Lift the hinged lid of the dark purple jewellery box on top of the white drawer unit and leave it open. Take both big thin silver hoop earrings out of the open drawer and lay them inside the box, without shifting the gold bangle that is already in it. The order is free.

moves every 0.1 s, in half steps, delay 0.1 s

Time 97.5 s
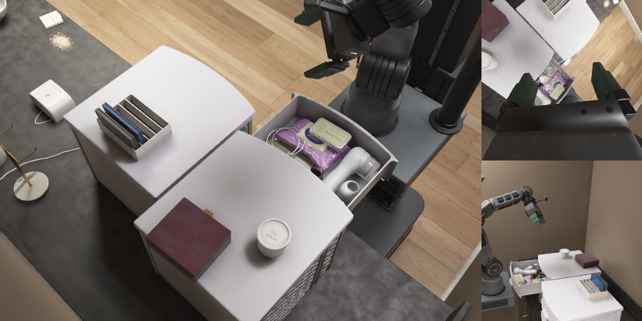C557 R529667421435573521486462591094e594658484

hold
R500504500
R500514500e500516500
R500530500e500532500
R500544500e500544500
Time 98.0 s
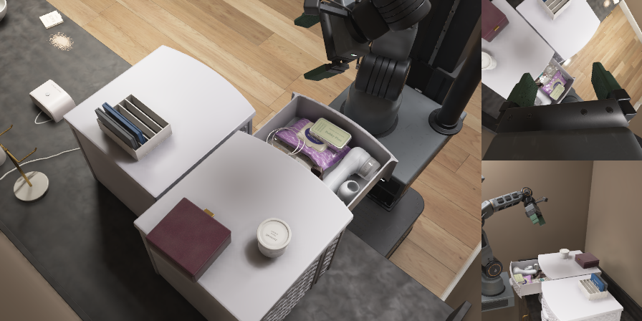C557 R529671421435573521486462591094e594661484

R500554500e501544502
R500554500e501544502
R500548500e500544500
R500544500e500544500
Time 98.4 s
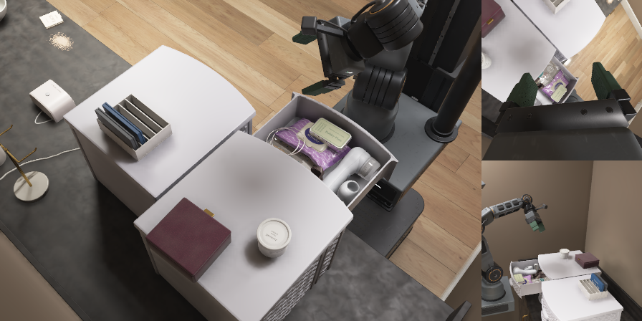C557 R529682421435573521486462591094e594670485

R500542500e500544500
R500542500e500544500
R500540500e500544500
R500542500e500544500
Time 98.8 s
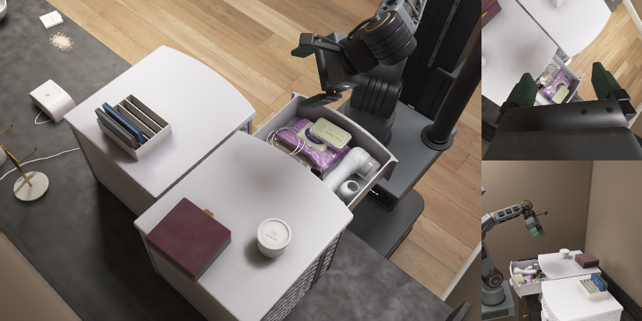C557 R529690421435573521486462591094e594679485

R500540500e499544498
R500534500e498544497
R500520500e499532496
hold
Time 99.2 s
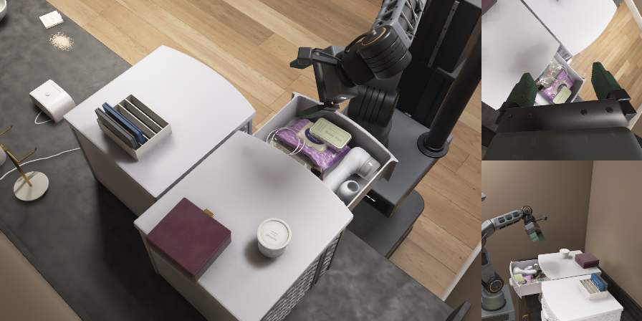C557 R529697421435573521486462591094e594688484

hold
hold
hold
R500502500
R496504498497502500460
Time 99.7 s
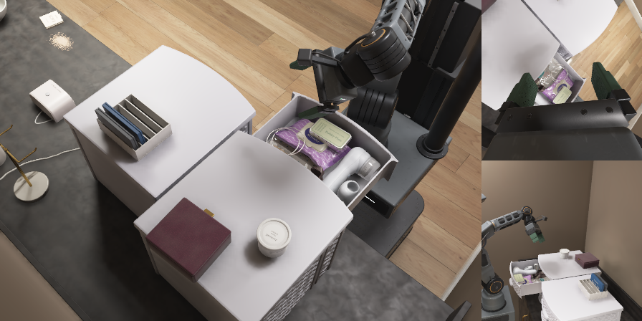C557 R529697421435573521486462591094e594688484

R490508490493506498460
R479518478484510492460
R466530465473518488500
R457540455465524484460
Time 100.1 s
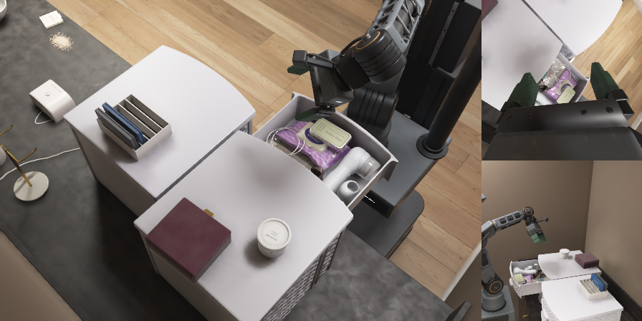C557 R526700418439577518490470595082e593687480

R448546444458530481460
R445548439456532481460
R445548439454532482460
R445548439454532482460
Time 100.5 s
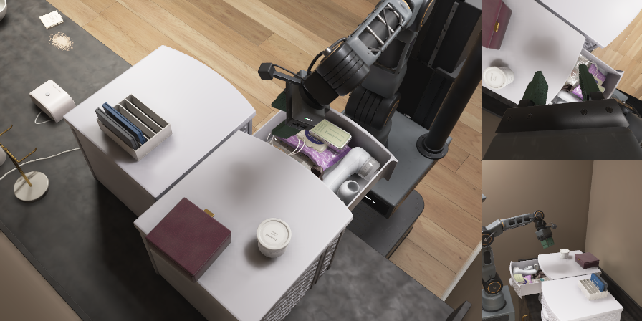C557 R515709407452588505509499600046e587686468

R442546439453532480460
R442546439453530480500
R443546437453530480500
R445544439456530481500
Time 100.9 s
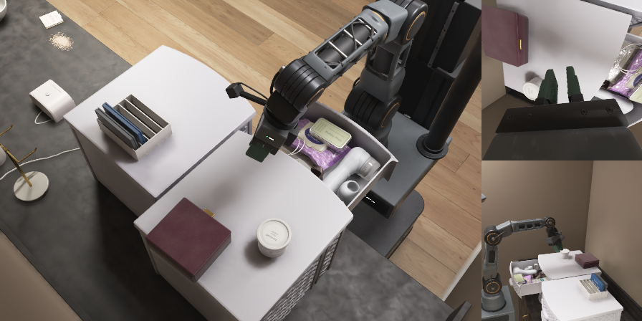C557 R503719394464592485533528590010e579686460

R447540442460528483500
R458532454465524486500
R473520470476516491500
R485510484486508495500
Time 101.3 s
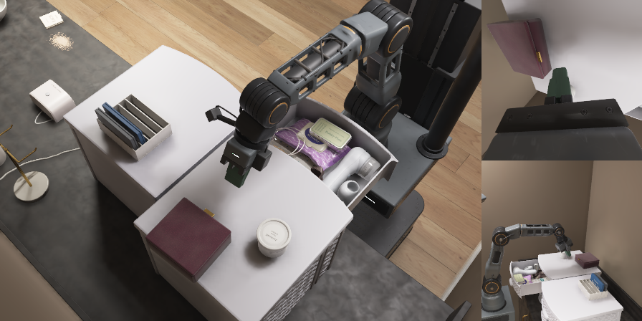C557 R493727383470589466553545572000e572688455

R493504490494504499500
hold
hold
hold
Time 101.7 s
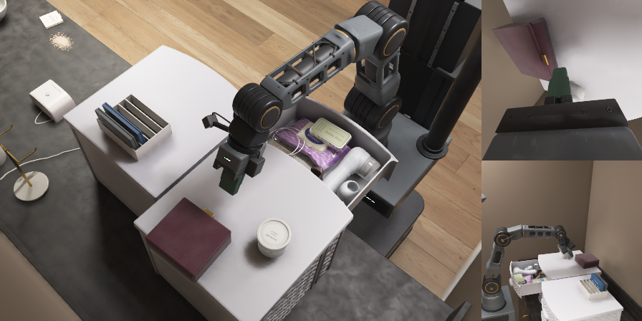C557 R492728382470588463555547569000e571688454

R495510496
R488522491
R477540482
R469550478
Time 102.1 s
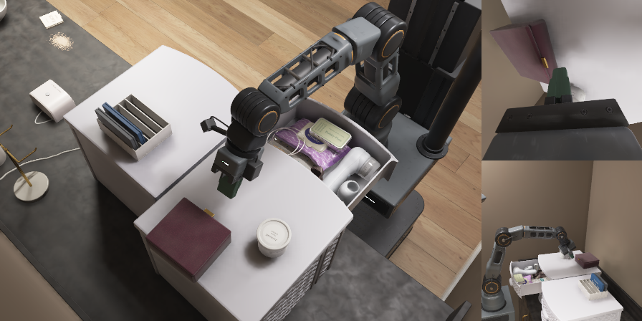C557 R489732380470588464555547569000e569689452

R465550474
R468540471
R475524474
R483510480
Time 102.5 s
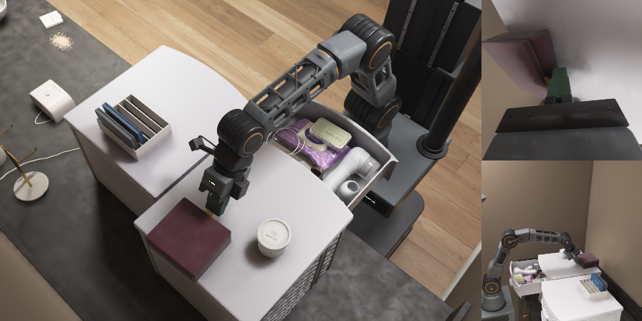C557 R483740374470588464555547569000e562692447

R490492490
R498480497
R499468498
R498460497497500502500
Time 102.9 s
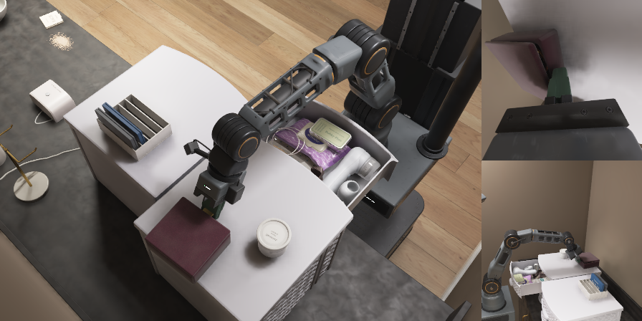C557 R482737373470588464555547569000e561693446

R494448492490500507500
R490440487484500512500
R482434479479500516500
R476436471478500517500
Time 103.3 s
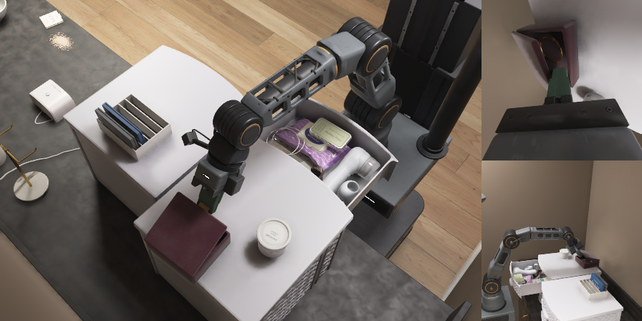C557 R480725370464582455551558564000e562692447

R470440463476500518500
R466446458476500521500
R461452452476500521500
R459460448474502519500
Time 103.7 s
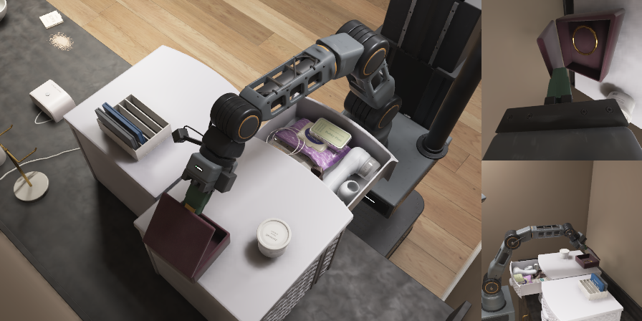C557 R473714362454567443542574553000e560694444

R457470445476500518500
R454478445480500517500
R455488446487500512500
R460496450
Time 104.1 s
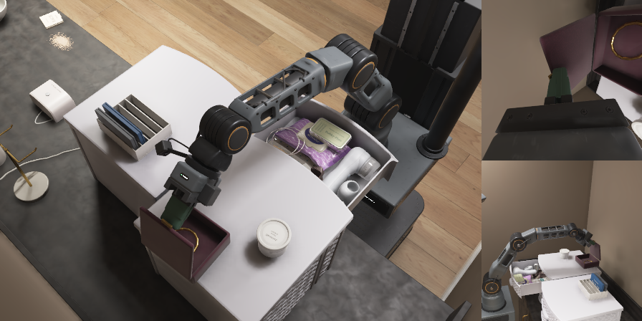C557 R464709351447553434533584542000e553700437

R470500460
R478502471
R489502486
hold
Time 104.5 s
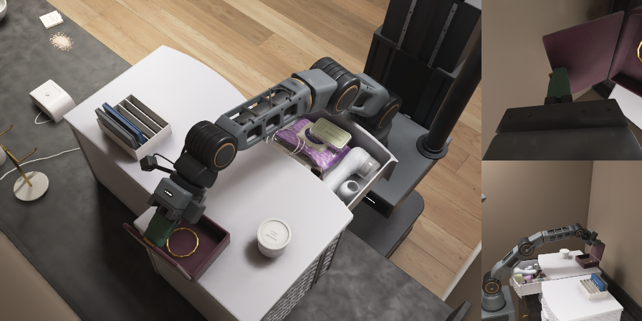C557 R459709344447553434533585541000e546707431

hold
R508498511
R518498524502500499520
R539496548507496500500
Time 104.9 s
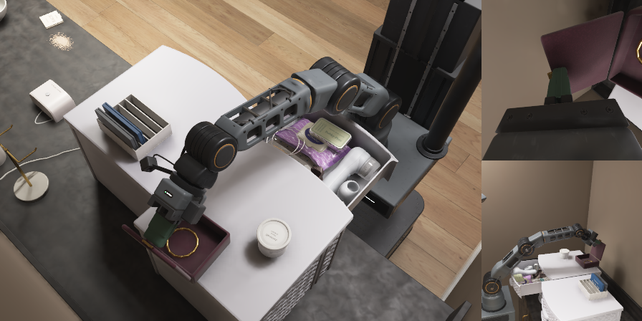C557 R460709346447553434533585542000e549704433

R555502567514490502500
R568510581524486502500
R572520586531482502500
R573524588534480502500
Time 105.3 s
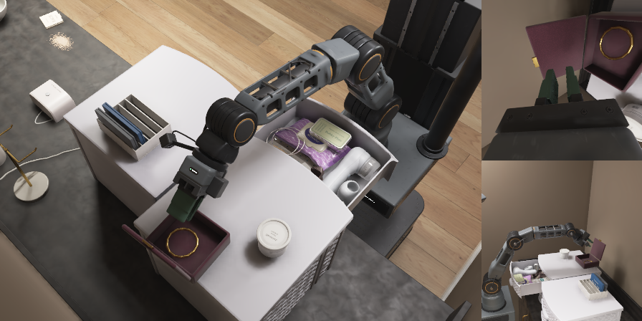C557 R473711362452562438527578557020e562692446

R573524588534480502500
R574524589534480502500
R574524589536478501500
R574522589536478501500
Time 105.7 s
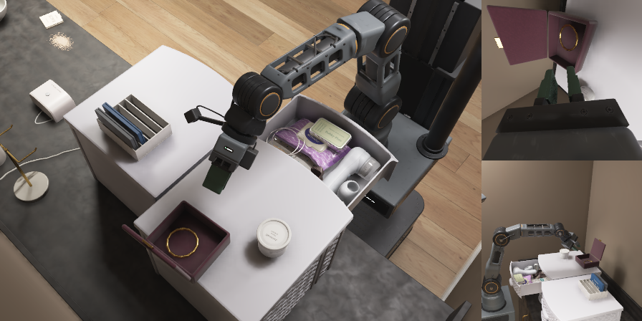C557 R489716380459574448516563576020e575687458

R574522589536480501500
R571522589534480502500
R573522591536478501500
R573522591536480501500
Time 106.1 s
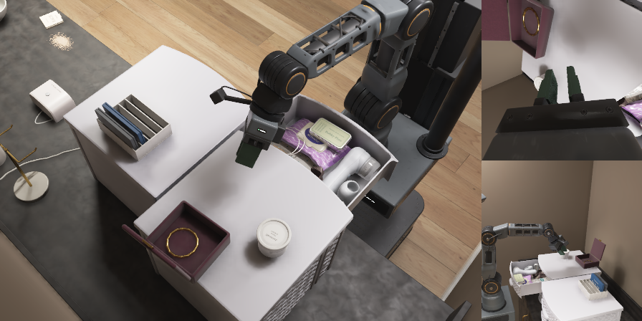C557 R504720398464585461502543590020e589686469

R571522589537480502500
R571526589535480504500
R569532586534480502500
R560554577534480502500
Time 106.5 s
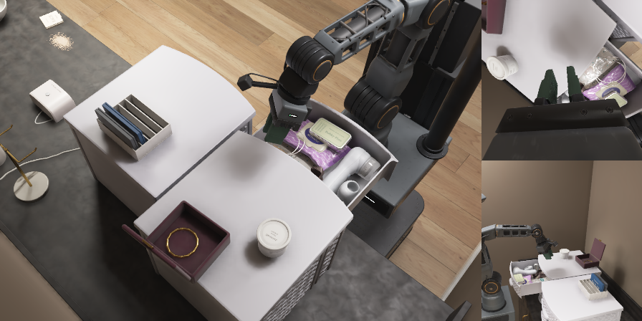C557 R519726417466591477488520597020e602688479

R548574564533480500500
R533588545527484500500
R522590529521488502500
R512568516514492502500
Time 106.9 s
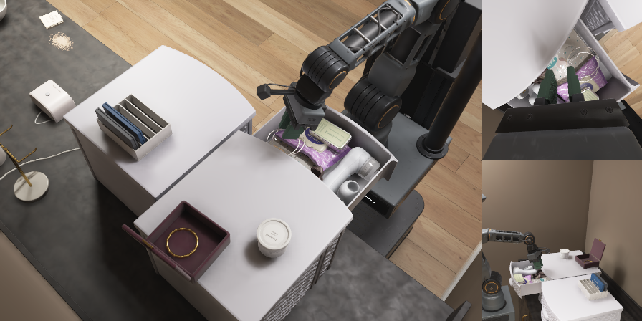C557 R527743427467594491477501597020e608691485

R507540510507496500500
R504518505504498499500
R501508502
R500504500
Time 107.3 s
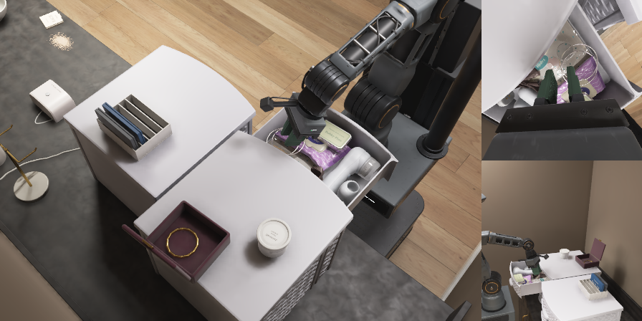C557 R528749428467594494475497597020e608691485

hold
hold
R500510500501500502500
R500522497501500504500
R500544497499500508500
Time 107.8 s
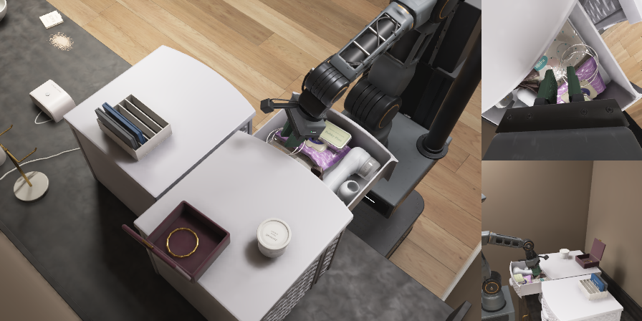C557 R528751428466594495475496597020e607691486

R499558496497500512500
R498558497495500514500
R495548496494500512500
R496534498493500508500
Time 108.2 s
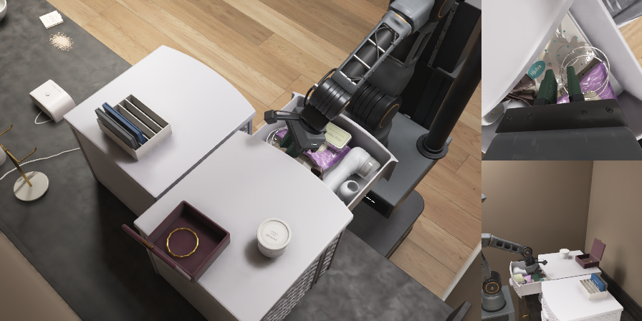C557 R527762427458590492475497597020e606691486

R497522500495500506500
R500510500
hold
hold
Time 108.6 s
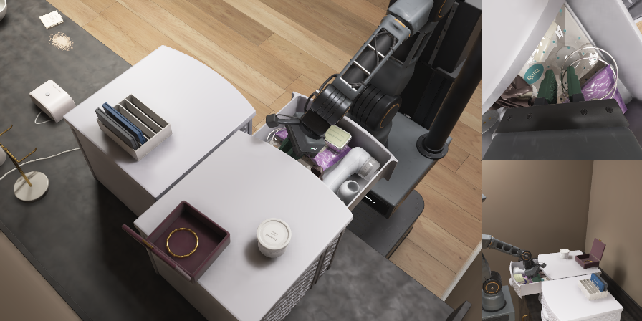C557 R527766427455589490475498597020e606691486

R500500500500500500480
hold
hold
hold
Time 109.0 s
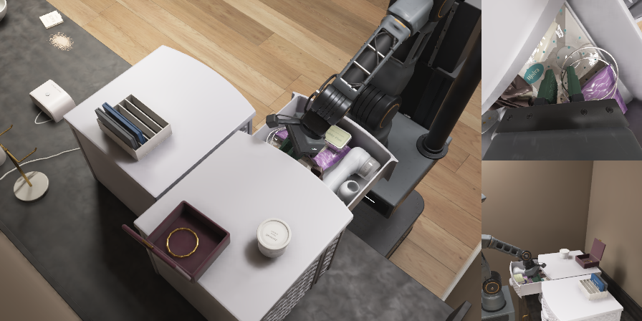C557 R527766427455589490475498597012e606691486

hold
hold
R500498500
R500490500502500496500
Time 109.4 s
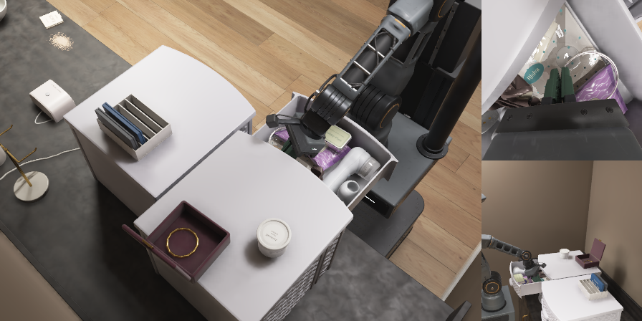C557 R527766427455589490475498597005e606691486

R501478502505500494500
R504460502507500490500
R507448502507500490500
R507452502506500491500
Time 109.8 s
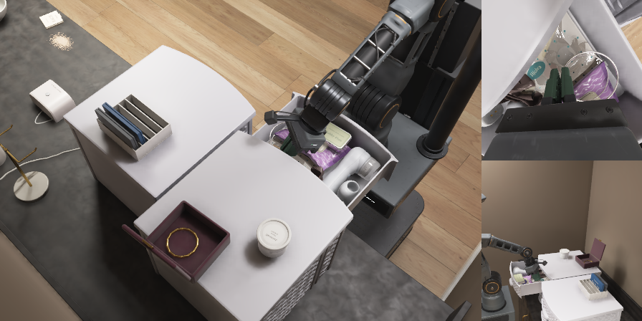C557 R528758427461592494475496597005e607691486

R504468502504500495500
R502484499502500496500
hold
R500500500
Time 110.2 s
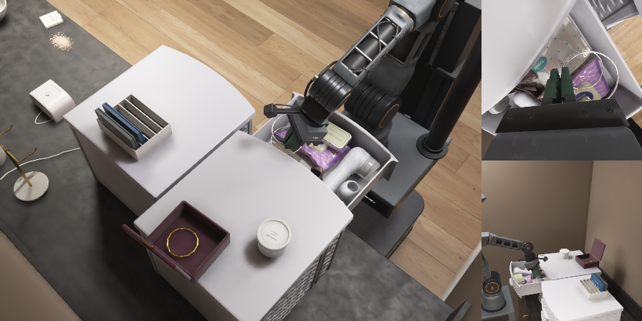C557 R528754427464593496475495597005e607691486

hold
hold
R499488498
R498470497
R496442495499500498500
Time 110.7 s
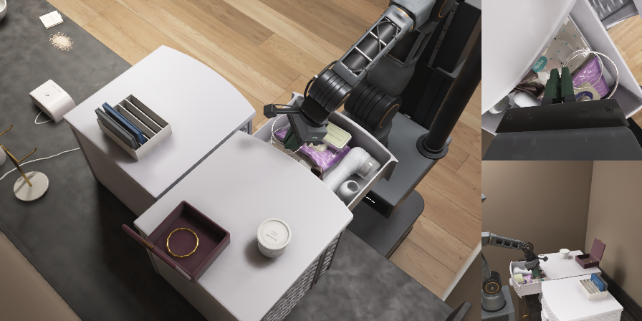C557 R528752427464593496475495597005e607691487

R494418492497498500500
R490400487496498501500
R486396481494500502500
R470408463491500502500
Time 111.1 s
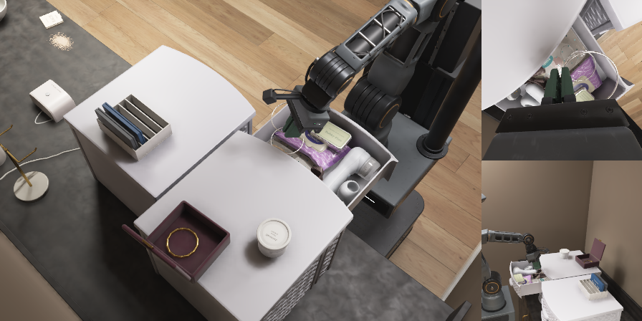C557 R527734425464593493474497596005e607691486

R454424442488498504500
R440450423488498504500
R434468412486498505500
R431480407488498504500
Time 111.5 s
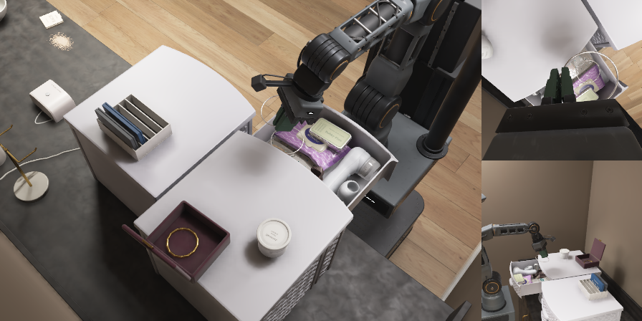C557 R517720413462591486473504596005e595687475

R432482409488498504500
R430484410485498504500
R430488410485498504500
R429492408488498504500
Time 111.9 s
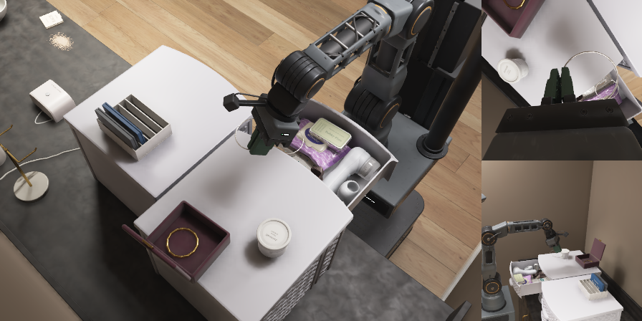C557 R503716394460589477472512595005e581686462

R431496407488500504500
R431498407488500504500
R429500408488498504500
R429502408490498503500
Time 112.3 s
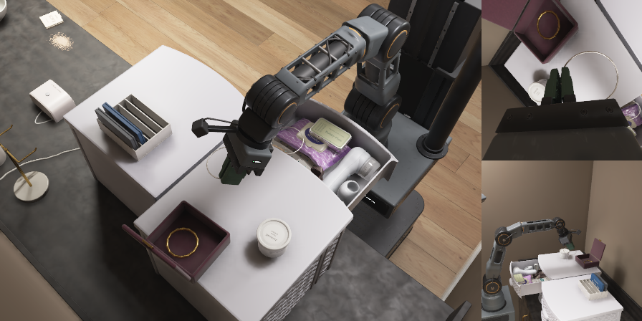C557 R489715375459586470471518594005e566691446

R430504410490498503500
R434504412488498504500
R440504420490498503500
R456502441491500502500
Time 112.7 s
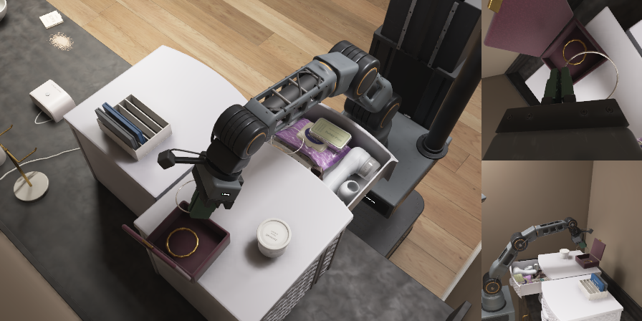C557 R475715357458583464469525592005e550705430

R474504465
R488500484
R494500492498500501500
hold
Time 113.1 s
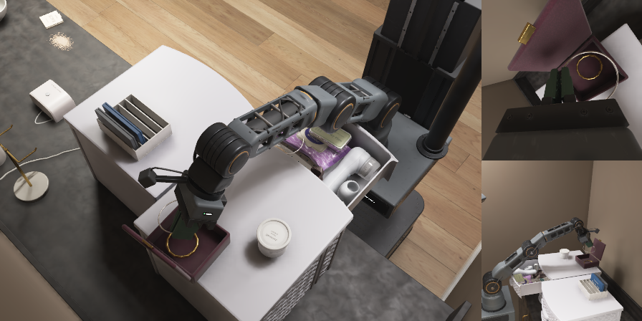C557 R470716351457582461469527591004e544714423

hold
hold
hold
R500510500500498500500
